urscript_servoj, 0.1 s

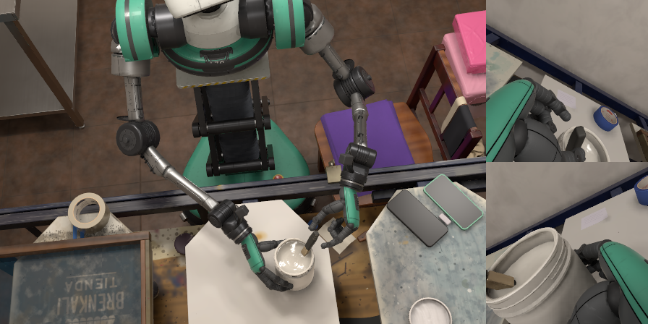R joints 55 10 -62 65 -151 19 -83, 646 136 81, 18 91 -38, 98 -20 -1, 96, tips 15 -11 123, 21 105 124, 4 104 125, -13 104 121, -27 101 104. L joints 27 33 -4 102 55 -50 61, 617 216 210, 40 -83 -38, -90 -43 0, 23, tips 15 -20 124, 15 -73 126, 6 -43 74, -10 -41 65, -22 -40 58. Torso joints 328. Camera 1086 116 1657, -43 -5 -90, 8 99 -9
servoj([0.9566, 0.1734, -1.0826, 1.1389, -2.6332, 0.3246, -1.4550]) # right
rq_move(0) # right
set_thumb([0.015, -0.011, 0.123]) # right
set_index([0.021, 0.105, 0.124]) # right
set_middle([0.004, 0.104, 0.125]) # right
set_ring([-0.013, 0.104, 0.121]) # right
set_little([-0.027, 0.101, 0.104]) # right
servoj([0.4726, 0.5797, -0.0769, 1.7748, 0.9580, -0.8788, 1.0714]) # left
rq_move(195) # left
set_thumb([0.015, -0.020, 0.124]) # left
set_index([0.015, -0.073, 0.126]) # left
set_middle([0.006, -0.043, 0.074]) # left
set_ring([-0.010, -0.041, 0.065]) # left
set_little([-0.022, -0.040, 0.058]) # left
set_torso([0.328])

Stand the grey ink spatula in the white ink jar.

servoj([0.9555, 0.2088, -1.0837, 1.1803, -2.6171, 0.3366, -1.4549]) # right
set_thumb([0.015, -0.016, 0.122]) # right
set_index([0.021, 0.108, 0.123]) # right
set_middle([0.004, 0.108, 0.124]) # right
set_ring([-0.013, 0.109, 0.120]) # right
set_little([-0.028, 0.105, 0.101]) # right
servoj([0.4501, 0.6355, -0.0135, 1.8029, 1.0358, -0.9144, 1.0507]) # left
rq_move(182) # left
set_thumb([0.015, -0.018, 0.124]) # left
set_index([0.015, -0.076, 0.126]) # left
set_little([-0.022, -0.040, 0.059]) # left
